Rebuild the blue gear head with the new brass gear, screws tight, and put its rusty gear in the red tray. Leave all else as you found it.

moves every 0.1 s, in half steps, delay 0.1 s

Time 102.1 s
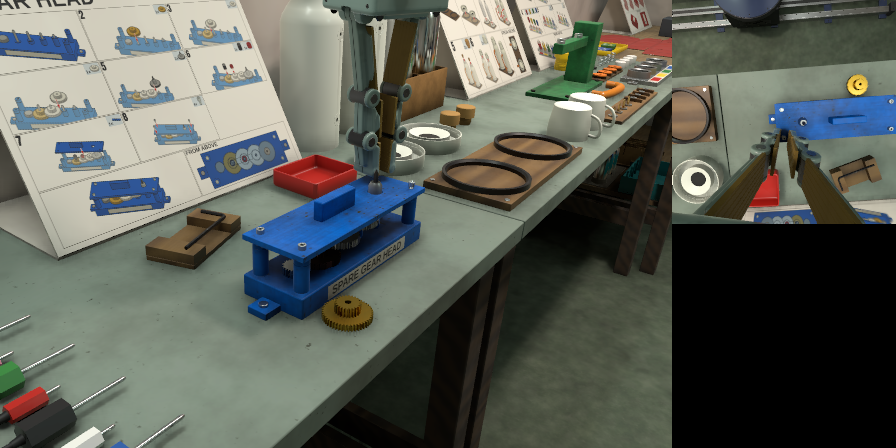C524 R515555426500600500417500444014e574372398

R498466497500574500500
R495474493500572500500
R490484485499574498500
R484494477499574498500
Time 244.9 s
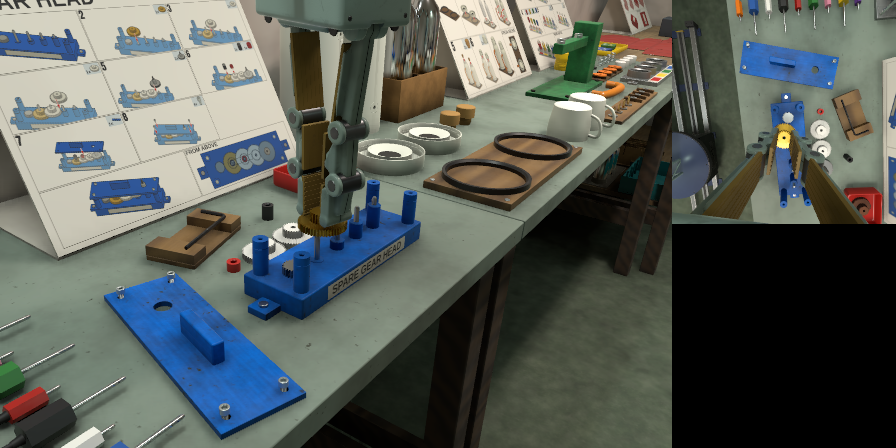C524 R499556391500600499428500569022e564374374

R495500513503474501500
R497498507503486501500
hold
R500500500500500500500
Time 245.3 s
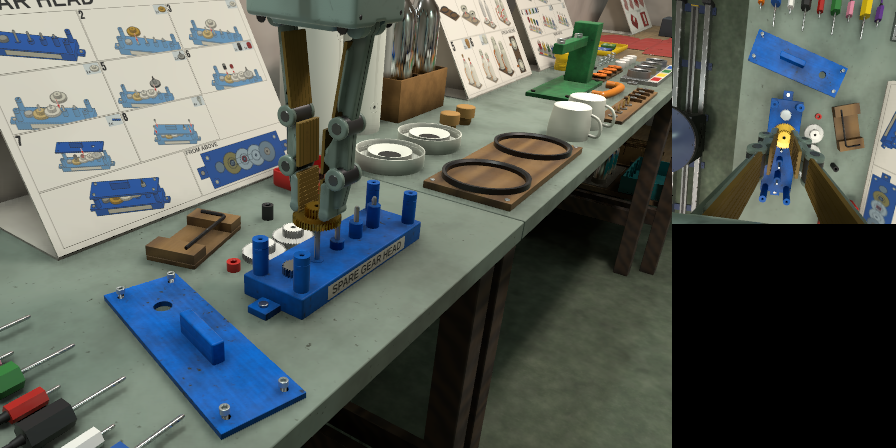C524 R498556393500600500420499560022e564375375

hold
hold
R502504499
R503508501
R501510502
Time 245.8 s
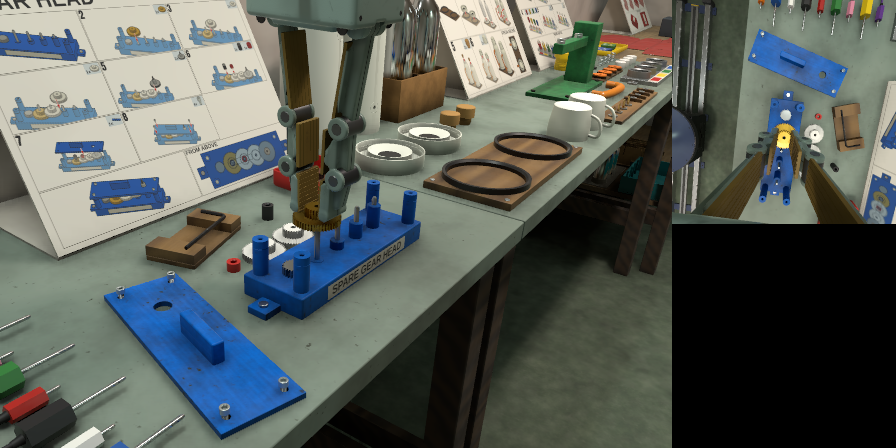C524 R498556393500600500420500560022e564375375

R500510500
R500518500
R500526500
R500530500
